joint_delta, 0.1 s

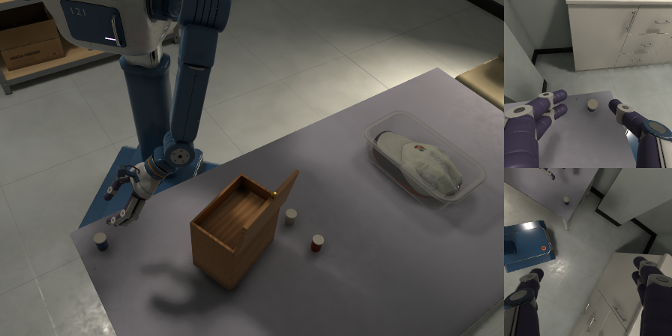R joints 172 10 102 2 -54 8, 539 -230 483, 25 18 -95, 95 -21 21, 126, tips 0 -75 146, 12 74 147, -12 74 147. L joints 127 23 110 90 -34 -72, 569 170 187, 42 -63 -66, -83 -56 1, 60, tips 0 39 146, 12 -38 147, -12 -38 147. Torso joints 774. Camera 1106 563 1060, -65 -7 -76, -19 98 7

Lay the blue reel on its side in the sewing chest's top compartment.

R500499499500499500500 L392488481642417365501t500501500i500500500m500500500
